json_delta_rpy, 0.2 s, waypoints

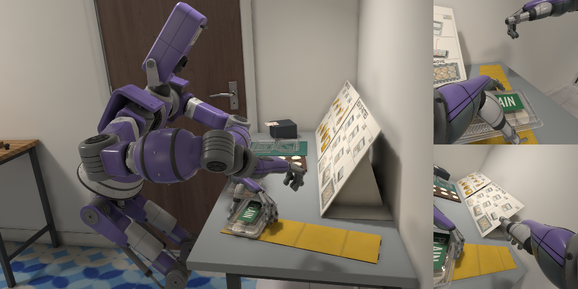R 526 -444 159, 24 20 -95, 76 57 31, 0, tips 64 96 80, 23 80 105, 4 84 111, -13 78 106. L 431 -331 33, -13 -58 -81, -96 28 -4, 96, tips 13 5 125, 23 -109 121, 1 -111 121, -13 -122 112. Base. Camera 544 -1234 545, -19 94 -30, 98 17 -9

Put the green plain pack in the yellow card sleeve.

{"right": {"position": {"x": 0.3, "y": 0.0, "z": -0.3}, "thumb": {"thumb_x": 0.5, "thumb_y": 0.1, "thumb_z": -0.6}, "index": {"index_x": -0.1, "index_y": 0.4, "index_z": 0.7}, "middle": {"middle_x": 0.0, "middle_y": -0.1, "middle_z": 0.0}, "ring": {"ring_x": -0.2, "ring_y": 0.4, "ring_z": -0.7}}, "left": {"position": {"x": -1.2, "y": -0.1, "z": -7.1}, "rotation": {"roll": -4.5, "pitch": 1.4, "yaw": 0.4}, "grip": 0.88, "thumb": {"thumb_x": -0.8, "thumb_y": -9.7, "thumb_z": 2.1}, "index": {"index_x": -0.8, "index_y": 2.2, "index_z": 0.1}, "middle": {"middle_x": 1.3, "middle_y": 5.7, "middle_z": 1.1}, "ring": {"ring_x": 0.1, "ring_y": 0.8, "ring_z": 0.5}}, "base": {"forward": -0.2, "left": 0.3, "turn_left": 0.0}}
